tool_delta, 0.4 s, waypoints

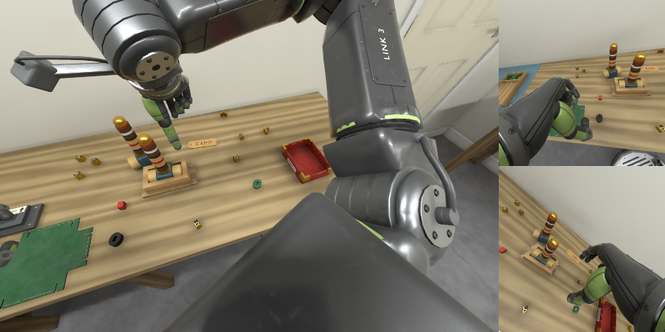R -157 259 291, 0 100 0, -36 0 93, 80, tips 15 -1 124, 24 94 126, 6 94 126, -10 40 66, -21 39 60. L -382 311 97, 29 92 26, 66 1 -75, 29, tips 16 -16 107, 16 -77 108, 6 -44 74, -10 -40 66, -21 -39 59. Base. Head -41 53. Camera 547, 0 80 60, 100 0 0

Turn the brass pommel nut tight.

R475476498501499493499t500500500i500500500m500499500r500500500l500500500 L500500500500500500501t499500501i500499500m500500500r499500501l500500500 B500500500
